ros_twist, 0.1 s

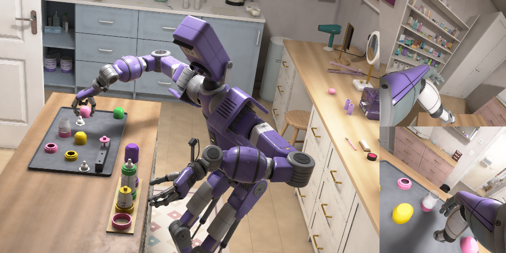R 426 -491 101, 0 1 -100, 87 -49 0, 46, tips 15 17 124, 24 77 125, 6 77 125, -10 40 66. L 512 380 257, 81 -41 -42, -44 -90 0, 80, tips 15 1 124, 24 -94 125, 6 -94 125, -10 -41 66. Base. Camera 1128 1507 1155, -48 -75 -46, -86 49 10

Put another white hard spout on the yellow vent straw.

right_twist: {linear: {x: -0.027, y: -0.203, z: -0.046}, angular: {x: 0.00, y: 0.00, z: -0.42}}
right_gripper: {position: 0.046}
right_thumb: {thumb_x: 0.000, thumb_y: 0.000, thumb_z: 0.000}
right_index: {index_x: 0.000, index_y: 0.000, index_z: 0.000}
right_middle: {middle_x: 0.000, middle_y: 0.000, middle_z: 0.000}
right_ring: {ring_x: 0.000, ring_y: 0.000, ring_z: 0.000}
left_twist: {linear: {x: 0.000, y: 0.000, z: 0.000}, angular: {x: 0.00, y: 0.00, z: 0.00}}
left_gripper: {position: 0.080}
left_thumb: {thumb_x: 0.000, thumb_y: 0.000, thumb_z: 0.000}
left_index: {index_x: 0.000, index_y: 0.000, index_z: 0.000}
left_middle: {middle_x: 0.000, middle_y: 0.000, middle_z: 0.000}
left_ring: {ring_x: 0.000, ring_y: 0.000, ring_z: 0.000}
cmd_vel: {linear: {x: 0.000, y: 0.000}, angular: {z: 0.00}}
